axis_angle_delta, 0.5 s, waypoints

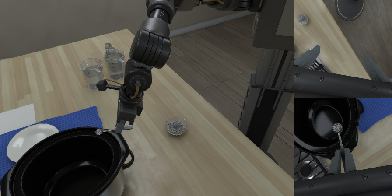R 638 -560 254, 12 -33 -93, -94 -35 0, 11. L 384 -45 543, 0 0 -100, 0 100 0, 110. Camera 1085 -293 797, -72 -27 -65, -31 95 -5

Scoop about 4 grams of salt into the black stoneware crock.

right position: 3.3 -2.0 0.1; rotation: -0.03 -0.03 -1.00 2.2; gripper: 0.0
left position: 0.0 0.0 0.0
